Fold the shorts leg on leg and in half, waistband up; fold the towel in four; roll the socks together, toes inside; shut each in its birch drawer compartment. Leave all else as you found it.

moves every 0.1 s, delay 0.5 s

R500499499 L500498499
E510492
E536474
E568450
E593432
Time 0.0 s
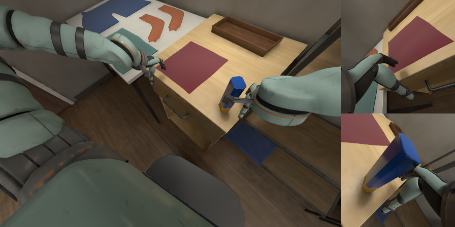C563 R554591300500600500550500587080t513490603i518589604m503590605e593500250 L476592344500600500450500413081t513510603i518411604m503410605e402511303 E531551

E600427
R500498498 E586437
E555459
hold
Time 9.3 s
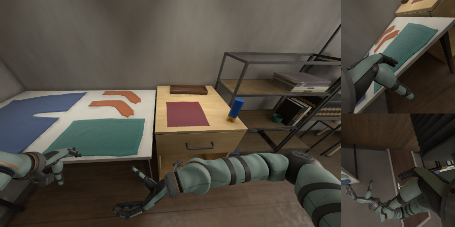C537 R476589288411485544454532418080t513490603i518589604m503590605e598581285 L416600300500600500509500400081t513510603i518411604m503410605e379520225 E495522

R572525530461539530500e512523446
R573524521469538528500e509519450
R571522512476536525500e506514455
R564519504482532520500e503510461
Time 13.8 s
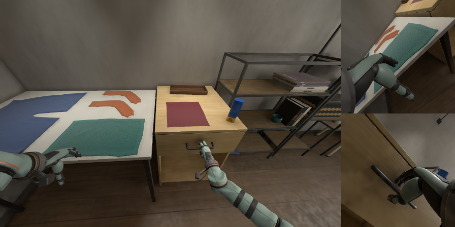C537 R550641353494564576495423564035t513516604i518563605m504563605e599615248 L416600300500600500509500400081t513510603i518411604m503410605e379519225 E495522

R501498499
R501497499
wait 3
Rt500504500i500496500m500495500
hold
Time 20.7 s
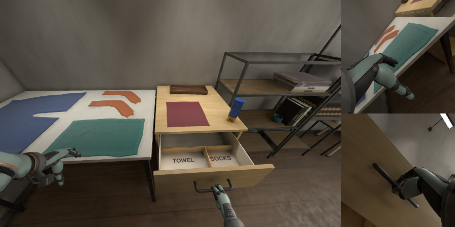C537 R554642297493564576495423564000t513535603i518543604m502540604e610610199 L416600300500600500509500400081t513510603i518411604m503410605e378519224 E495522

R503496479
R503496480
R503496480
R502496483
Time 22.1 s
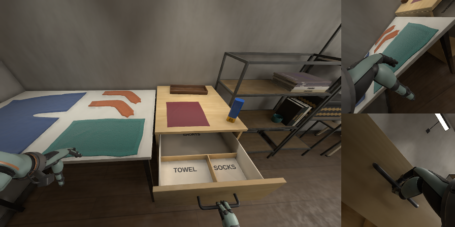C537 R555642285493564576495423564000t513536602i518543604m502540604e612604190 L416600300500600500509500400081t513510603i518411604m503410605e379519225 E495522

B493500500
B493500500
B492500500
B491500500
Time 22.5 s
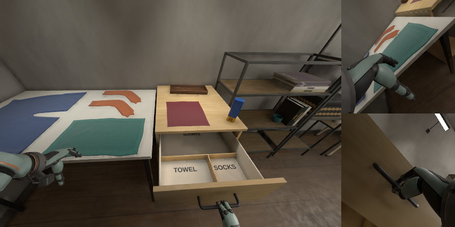C537 R555642285493564576495423564000t513536602i518544604m502540604e612604190 L416600300500600500509500400081t513510603i518411604m503410605e379519224 E495522

R501495493 B490500500
B489500500
B489500500
B488500500
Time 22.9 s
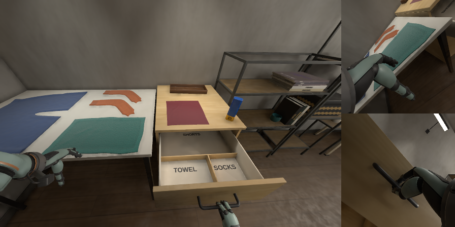C537 R555642285493564576495423564000t513536602i518544605m502541604e612604190 L416600300500600500509500400081t513510603i518411604m503410605e379519224 E495522

B487500500
B486500500
B486500500
B485500500
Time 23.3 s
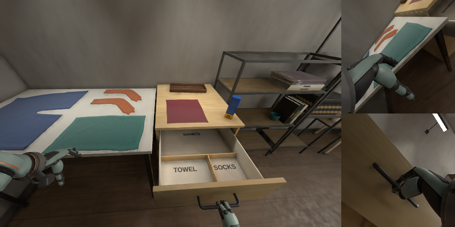C537 R555642285493564576495423564000t513536602i518544604m502540604e612604190 L416600300500600500509500400081t513510603i518411604m503410605e378519224 E495522

B484500500
B484500499
B484500499
B484500500
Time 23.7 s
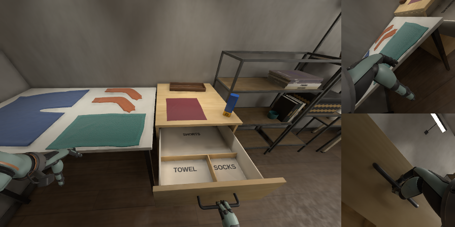C537 R555642285493564576495423564000t513536602i518544604m502540604e612604190 L416600300500600500509500400081t513510603i518411604m503410605e379519224 E495522

B484500500
B483500500
B483500500
B483500500
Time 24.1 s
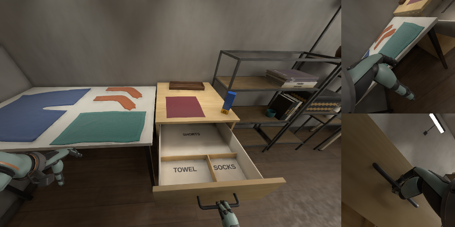C537 R555642285493564576495423564000t513536602i518544605m502540604e612604190 L416600300500600500509500400081t513510603i518411604m503410605e379519224 E495522

B483500500
B483500500
B483500500
B484500500
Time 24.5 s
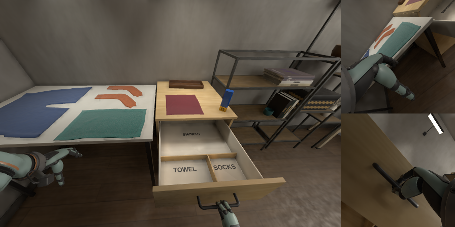C537 R555642285493564576495423564000t513536602i518544605m502540604e612604190 L416600300500600500509500400081t513510603i518411604m503410605e379519224 E495522

B484500500
B484500500
B485500500
B485500500
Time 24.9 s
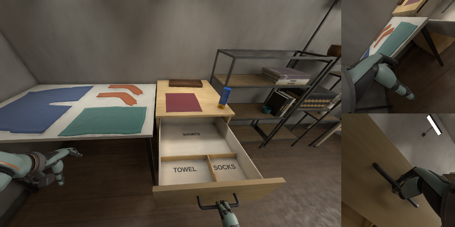C537 R555642285493564576495423564000t513536602i518544605m502540604e612604190 L416600300500600500509500400081t513510603i518411604m503410605e379519224 E495522

B486500500
B486500500
B487500500
B488500500
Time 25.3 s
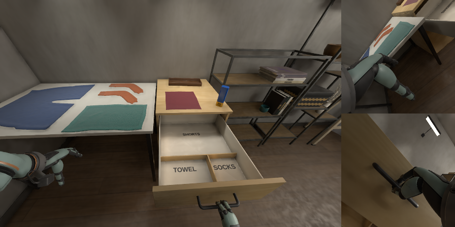C537 R555642285493564576495423564000t513536602i518544604m502540604e612604190 L416600300500600500509500400081t513510603i518411604m503410605e379519225 E495522

B489500500
B489500500
B490501500
B491501500
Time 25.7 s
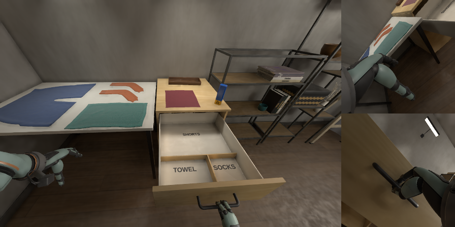C537 R555642285493564576495423564000t513536602i518544605m502540604e612604190 L416600300500600500509500400081t513510603i518411604m503410605e379519224 E495522

B492500499
B493500500
B493500500
B494500500
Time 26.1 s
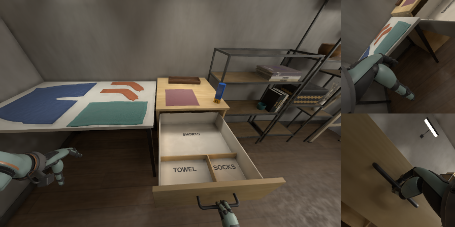C537 R555642285493564576495423564000t513536602i518544605m502540604e612604190 L416600300500600500509500400081t513510603i518411604m503410605e379519224 E495522

B496500500
B497500500
hold
hold
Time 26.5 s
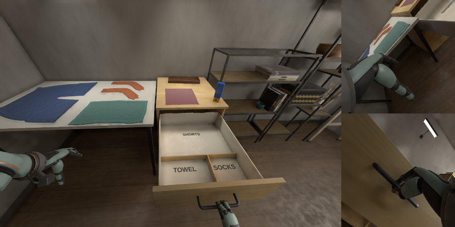C537 R555642285493564576495423564000t513536602i518544605m502540604e612604190 L416600300500600500509500400081t513510603i518411604m503410605e379519224 E495522

hold
R501498498
hold
Rt503524487i498482491m502493496
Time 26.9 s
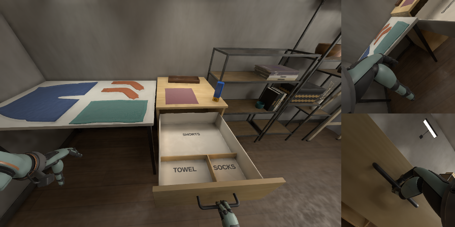C537 R555642285493564576495423564000t513536602i518544604m502540604e612604190 L416600300500600500509500400081t513510603i518411604m503410605e379519225 E495522

hold
R500499499
hold
hold
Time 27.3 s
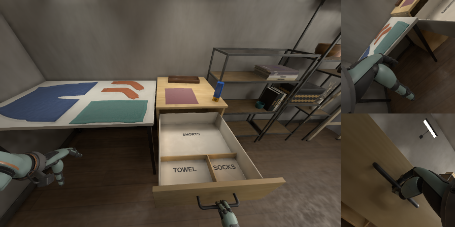C537 R555642286493564576495423564000t513536602i518543604m502539603e611605191 L416600300500600500509500400081t513510603i518411604m503410605e379519225 E495522

Rt503523487
R500499499t504523487m501495498
Rt504522487i499483491
Rm500494497
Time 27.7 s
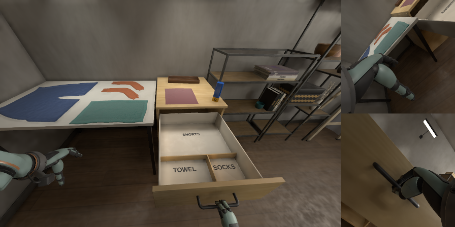C537 R555642286493564576495423564000t513536602i518542604m503538603e611605192 L416600300500600500509500400081t513510603i518411604m503410605e379519226 E495522

Rt503521488
Rt503520488i500483491
Rt501509494i501493497m498497498
Rt499497499i501503501m499501500
Rt499496499i501504501m499503501
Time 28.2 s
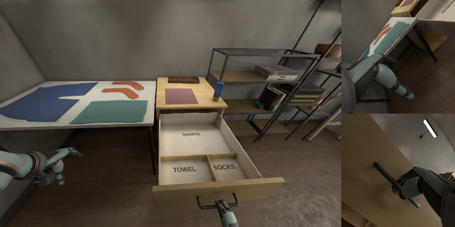C537 R555643286493564576495423564000t513537602i517543604m505538603e611605192 L416600301500600500509500400081t513510603i518411604m503410605e379519226 E495522

Rt499496500i500505501m500504501
Rt499496500m500504501
Rt499493501i499506500m501507501
Rt499487502i499510500m501515501
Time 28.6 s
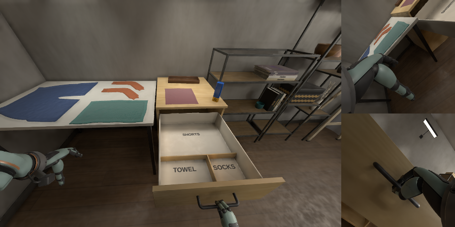C537 R555643286493564576495423564000t514536601i518543605m504537603e611605192 L416600300500600500509500400081t513510603i518411604m503410605e379519226 E495522

Rt499483503i500515500m500518501
Rt500487502m499513500
Rt500493501m498510500
Rt500498501
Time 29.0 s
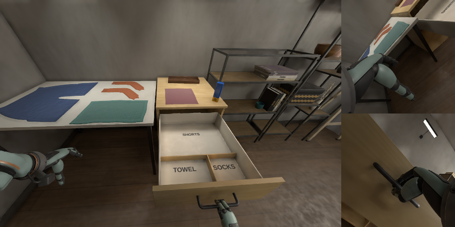C537 R555643286493564576495423564002t513531601i518548606m505542604e611605192 L416600301500600500509500400081t513510603i518411604m503410605e379519226 E495522

hold
hold
Ri500499500
Rt501501500
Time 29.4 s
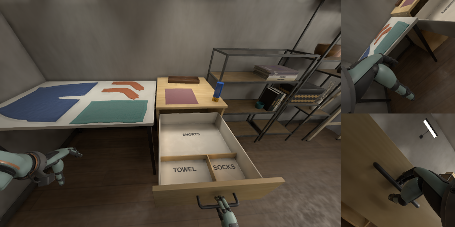C537 R555643286493564576495423564032t512516604i518563606m504559605e611605192 L416600301500600500509500400081t513510603i518411604m503410605e379519226 E495522

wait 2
R502493493t500495500i500505500m500505500
R502488486
R502486483t500496500
R502487483
R502488485
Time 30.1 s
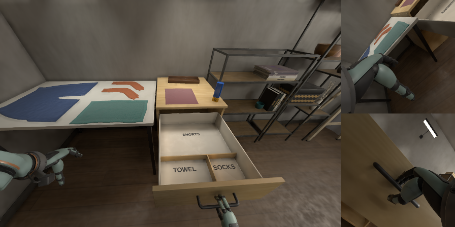C537 R555643286493564576495423564034t513516604i518562606m503563605e611605192 L416600301500600500509500400081t513510603i518411604m503410605e379519226 E495522

R501489487
R501493492
hold
hold
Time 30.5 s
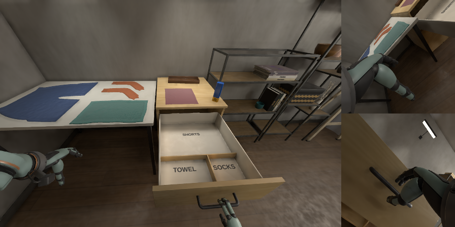C537 R555638280493564576495424564043t513512604i518567606m503567605e613600187 L416600301500600500509500400081t513510603i518411604m503410605e379519226 E495522

hold
hold
R500498499 B500502500
B499507500
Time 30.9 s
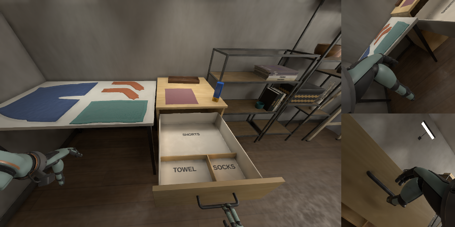C537 R556635276493564576495423564043t513511604i518567606m503567605e614597184 L416600301500600500509500400081t513510603i518411604m503410605e379519226 E495522

B498515501
B498524501
B498531501
B497538502
B496545503
B495551503
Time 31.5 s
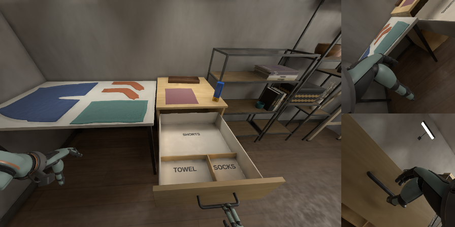C537 R555635276493564576495423564043t513511604i518567606m503567605e612597184 L416600300500600500509500400081t513510603i518411604m503410605e376519225 E495522

B495556502
B495560503
B494564503
B494567503
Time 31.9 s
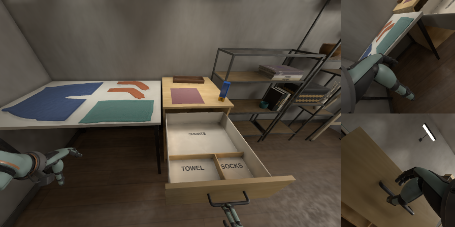C537 R555635276493564576495423564043t513511604i518567606m503567605e611597184 L416600301500600500509500400081t513510603i518411604m503410605e375519225 E495522

B494568503
B494569504
B494569504
B494568503
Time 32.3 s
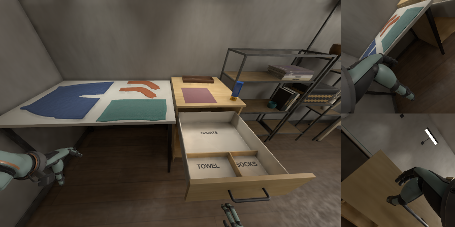C537 R556635276493564576495423564043t513511604i518567606m503567605e610597184 L416600301500600500509500400081t513510603i518411604m503410605e375519225 E495522

B494566503
B495563503
B495559503
B495554503
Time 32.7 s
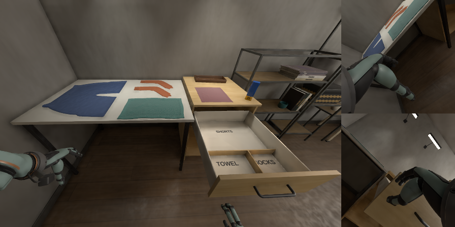C537 R556635276493564576495423564043t513511604i518567606m503567605e610597184 L416600301500600500509500400081t513510603i518411604m503410605e375519225 E495522

B496548503
B496542502
B497536501
B498529501
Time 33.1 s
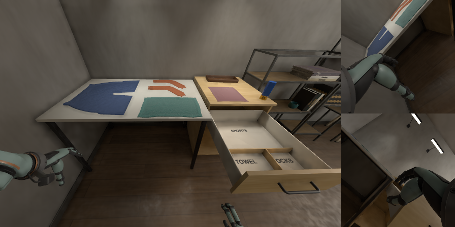C537 R556635276494564576495423564043t513511604i518567606m503567605e611597184 L417600301501600500509500400081t513510603i518411604m503410605e376519226 E495522

B498521501
B498513501
hold
hold
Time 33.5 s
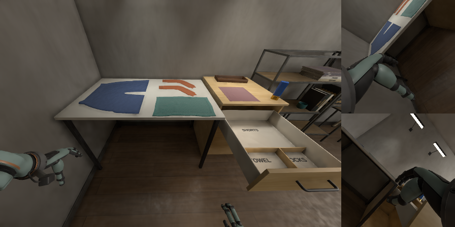C537 R556635276494564576495423564043t513511604i518567606m503567605e613597184 L417600301500600500509500400081t513510603i518411604m503410605e378519226 E495522

hold
hold
hold
hold
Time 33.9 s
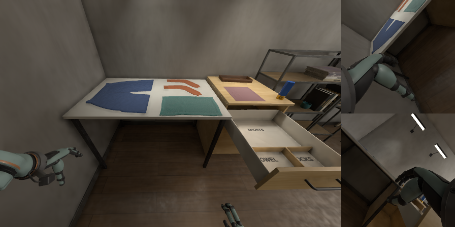C537 R557635276494564576495423564043t513511604i518567606m503567605e615597184 L417600301501600500509500400081t513510603i518411604m503410605e380519226 E495522

hold
hold
R500497511498500500500t500498500i500502500m500502500
R498494523496501500500t500492500i500508500m500508500
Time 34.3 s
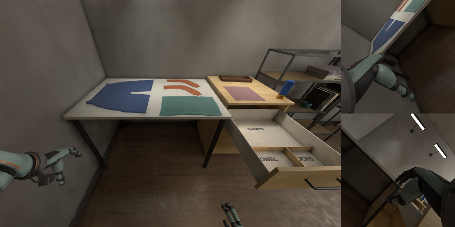C537 R556635276493564576495423564043t513511604i518567606m503567605e614597184 L416600301500600500509500400081t513510603i518411604m503410605e379519226 E495522

R497492527495501500500t500491500i500509500m500509500
R497491527495501499500
R497491528495501499500e499515526
R497490529495501500500e501514531
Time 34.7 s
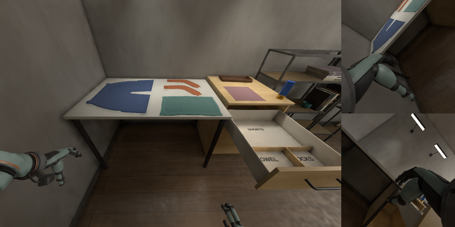C537 R556635277493565576495424565043t513511604i518567606m503568605e614598185 L416600301500600500509500400081t513510603i518411604m503410605e379519226 E495522

R497489529495500500500e500514533
R497489530494501500500e499513536
R496488531494501500500e498512539
R496487532494501500500e497510541
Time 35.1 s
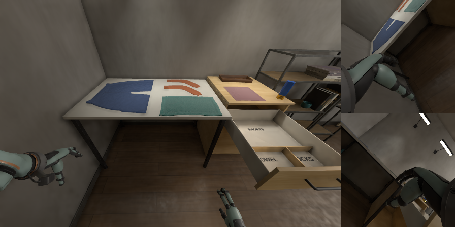C537 R554632289495570571495429570060t512503604i518576606m503576605e612605193 L416600301500600500509500400081t513510603i518411604m503410605e379519226 E495522

R496487532494501500500
R495485533493501499500
R496484534491501499500
R496484534490501500500e489502549
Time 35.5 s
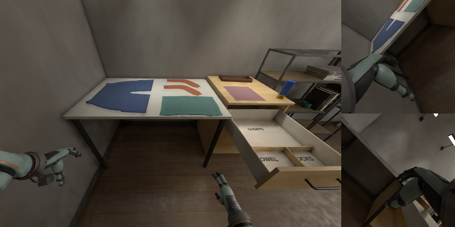C537 R553628303496576565496435576061t512502604i518576606m503577605e611611209 L416600301500600500509500400081t513510603i518411604m503410605e379519226 E495522

R495483533489501501500e487499550
R495482533489501500500e484497550
R495481532489501500500e481495549
R494480531489501500500e480492547
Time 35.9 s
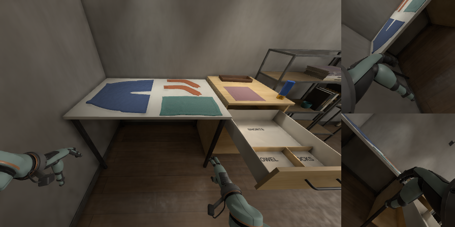C537 R551623317498582557497443582061t513502604i518576606m503577605e608615228 L416600301500600500509500400081t513510603i518411604m503410605e379519226 E495522

R494479531489501500500
R495479530489501501500
R495480528490501501500
R495480527491500500500
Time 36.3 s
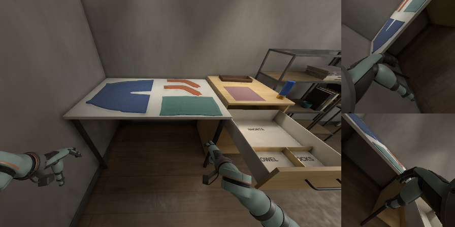C537 R549616332499591542498458591061t513502604i518576606m503577605e601613249 L416600300500600500509500400081t513510603i518411604m503410605e379519225 E495522

R495480526491500500500
R496480525491501500500
R496480523492501500500
R496481522493501500500
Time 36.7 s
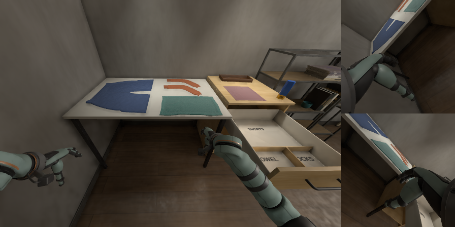C537 R546608345499597526499474597061t513502604i518576606m503577605e591607268 L416600300500600500509500400081t513510603i518411604m503410605e379519225 E495522

R496481522493501500500
R496482520493501500500
R498488512496501500500
hold
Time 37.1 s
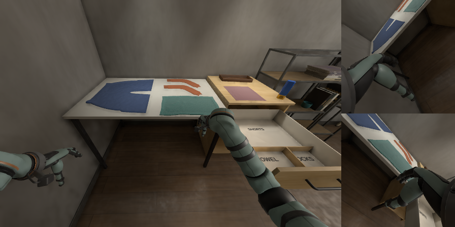C537 R544600357500599511500489599061t513502604i518576606m503577605e583598282 L416600300500600500509500400081t513510603i518411604m503410605e379519225 E495522

hold
hold
hold
hold
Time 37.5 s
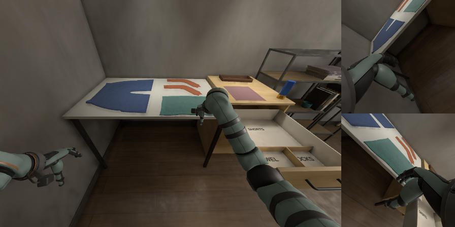C537 R542593366500600500501500600061t513502604i518576606m503577605e576588290 L417600300500600500509500400081t513510603i518411604m503410605e379519225 E495522

R501499498
hold
hold
hold
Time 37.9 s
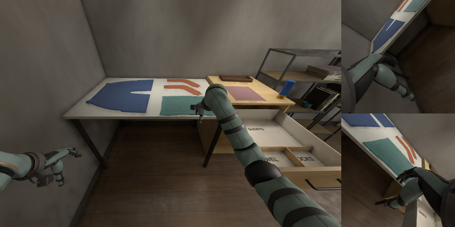C537 R542592366500600500502500600061t513502604i518576606m503577605e576588290 L416600300500600500509500400081t513510603i518411604m503410605e379519225 E495522

L499497499
L495493503502498500500
L488486508505496501500
L480478514509493502500
L472470518512489501500
L464464519513487500500
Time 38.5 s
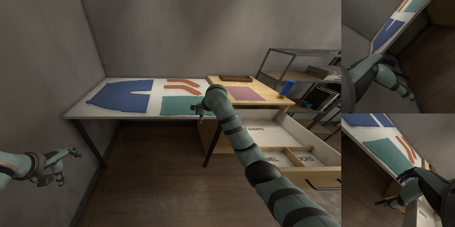C537 R542593366500600500502500600061t513502604i518576606m503577605e576588290 L416600300500600500509500400081t513510603i518411604m503410605e378520224 E495522

L458462518514484499500
L455464516514482497500e488542488
L456468514513482495500e490554496
L460477514510482492500e495561507
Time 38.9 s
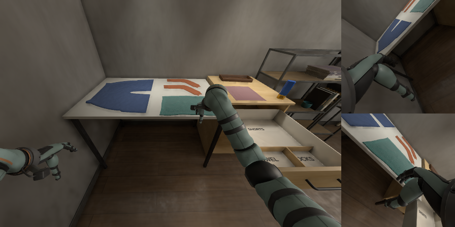C537 R542593366500600500502500600061t513502604i518576606m503577605e576588290 L409593306499600509517510402081t513510603i518411604m503410605e374526219 E495522

L469488515507484489500e502567521
L482498519504488488500e512570536
L496508526501493489500e522568549
L511515533497500491500e533560558
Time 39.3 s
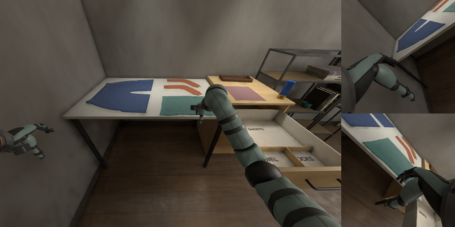C537 R542593366500600500502500600061t513502604i518576606m503577605e576588290 L391578315498596529541527413081t513510603i518411604m503410605e369546213 E495522

L525522538494507496500e543551562
L538525541492513501500e552540562
L548527541491517505500e558531559
L558525538491520508500e561520553
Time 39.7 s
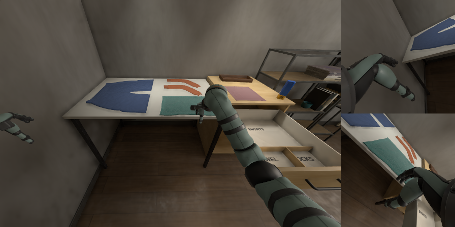C537 R542593366500600500502500600061t513502604i518576606m503577605e576588290 L379575323508593537562525426081t513510603i518411604m503410605e374576227 E495522

L565520534491522509500e561511547
L567513527491523509500e558503540
L564508520493522509500e552498531
L556503514495519509500e544495523
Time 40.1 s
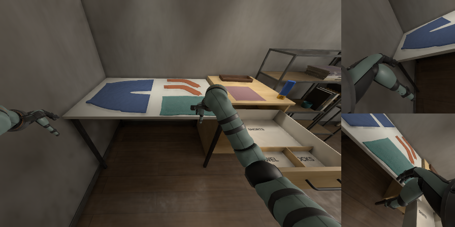C537 R542593366500600500502500600061t513502604i518576606m503577605e576588290 L391586339517595525553513416081t513510603i518411604m503410605e395593253 E495522

L546499509496515507500e534494517
L533498505497511505500e524495512
R500498499 L518498502499506503500e514496506
L507498500
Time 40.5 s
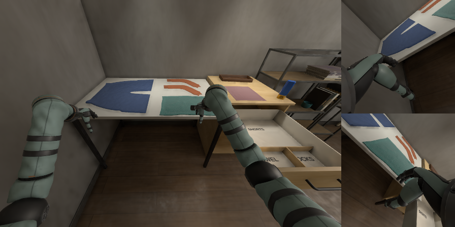C537 R542593366500600500502500600061t513502604i518576606m503577605e576588289 L418595353509599507521504402081t513510603i518411604m503410605e419596270 E495522

hold
hold
hold
hold
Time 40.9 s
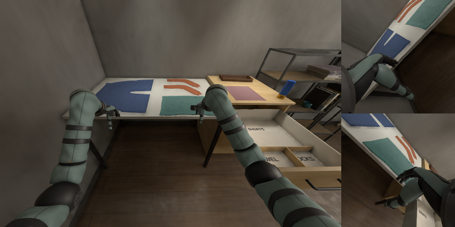C537 R542593366500600500502500600061t513502604i518576606m503577605e576588289 L436595357500600500500500400081t513510603i518411604m503410605e431594275 E495522

hold
L499497498
L499497497
hold
